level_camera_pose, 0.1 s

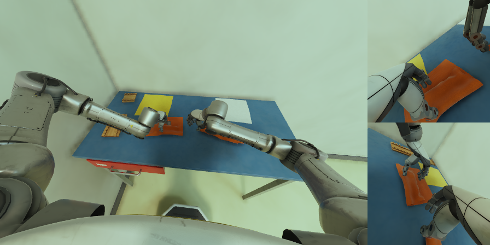R 63 581 451, 0 100 1, -67 -1 74, 40, tips 14 23 134, 25 79 135, 7 79 136, -11 79 131. L -129 613 482, 1 100 0, -9 0 -100, 59, tips 13 -14 134, 25 -88 136, 6 -89 135, -12 -89 131. Base. Head 6 50. Camera 796, 0 77 64, 100 0 0
R516645363500600501433499574040t500500500i500500500m500500500r500500500 L468653370501600500491500400059t500500500i500500500m500500500r500500500 B500500500 E500500

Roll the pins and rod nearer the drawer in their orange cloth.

Rt500501500i500499500m500499500 L468654371500600499491499400064t499505500i500496500m500496500r500496500
